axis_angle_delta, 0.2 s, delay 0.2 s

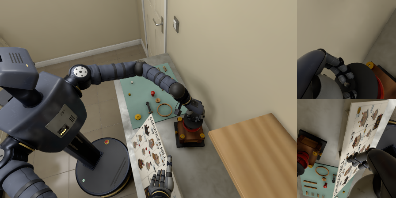R 624 8 374, -24 94 -24, 1 -25 -97, 96, tips 15 -12 123, 21 106 124, 4 106 125, -13 107 122, -28 104 102. L 654 329 217, 1 -2 -100, -98 -19 -1, 19, tips 15 -29 124, 24 -63 126, 6 -62 125, -10 -43 56, -22 -42 51. Base. Camera 660 -136 1019, -29 50 -82, 91 41 -7

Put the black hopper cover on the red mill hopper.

right position: 0.0 0.0 0.0; thumb: 0.0 0.0 0.0; ring: 0.0 0.0 0.0
left position: -0.1 0.0 -2.1; rotation: -0.94 -0.29 0.18 0.3; gripper: 0.4; thumb: 0.2 -2.2 -0.7; index: -0.3 1.4 -0.5; middle: 0.0 0.9 -0.4; ring: 0.0 0.0 0.0; little: 0.0 0.0 0.0
base: 0.0 0.0 0.0
